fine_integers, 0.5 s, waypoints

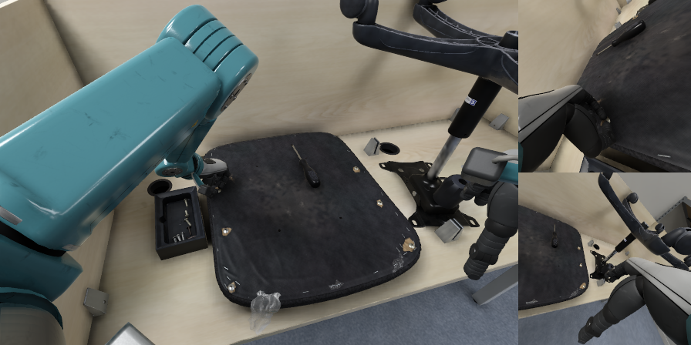R 426 -85 346, 0 0 -100, 100 0 0, 96, tips 15 -12 123, 21 106 124, 4 106 125. L 504 393 65, 1 1 -100, -100 2 0, 0, tips 18 -35 106, 19 -57 107, 6 -43 67. Camera 146 43 597, 63 37 -69, 51 -86 0
42597,-8450,34589,22198,22215,19,9600,1501,-1200,12308,2122,10562,12425,403,10632,12533,50445,39317,6534,-21976,22343,10,0,1805,-3504,10567,1857,-5662,10727,637,-4341,6672

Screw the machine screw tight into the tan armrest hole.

42666,-8505,34502,22207,22222,-2,9600,1500,-1198,12309,2123,10560,12426,403,10630,12534,50700,38737,6257,-5702,30883,23,7,1805,-3704,10467,1886,-5392,10655,637,-4441,6572
